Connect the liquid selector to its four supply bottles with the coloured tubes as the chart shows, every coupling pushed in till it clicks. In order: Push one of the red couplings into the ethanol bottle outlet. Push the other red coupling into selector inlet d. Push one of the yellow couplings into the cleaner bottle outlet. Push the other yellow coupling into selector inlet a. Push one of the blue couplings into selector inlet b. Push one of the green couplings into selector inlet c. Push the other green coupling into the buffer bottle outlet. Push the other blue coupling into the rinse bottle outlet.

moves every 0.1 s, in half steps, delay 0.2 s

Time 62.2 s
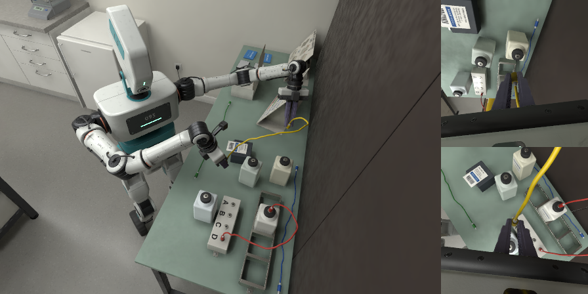C549 R516718412536590523553500415014e425690385 L592718473502590457600500503014e540698539

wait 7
R508524486508500491500 L507508489493500499500
R516550472518498478500 L514518476487498498500
R520568470527496471500 L518528467482496497500
R520576479531496469500 L514532464479494496500
R524580486528498473500 L511536464476490495500
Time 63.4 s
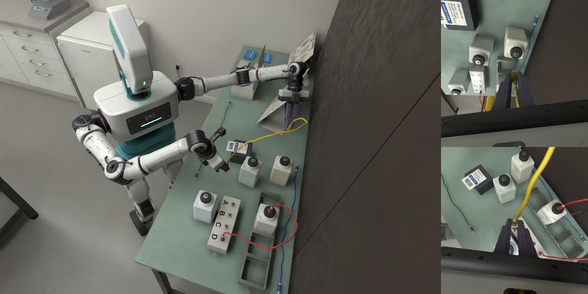C549 R518723410543586528554501416014e422697381 L594720471502588453600499503014e540699540

R528584489520502479500 L510542462475488493500
R532592491503504494500 L505548468485480497500
R533600493488506507500 L498552476495474503500
R528602496478510515500 L497554483502474503500
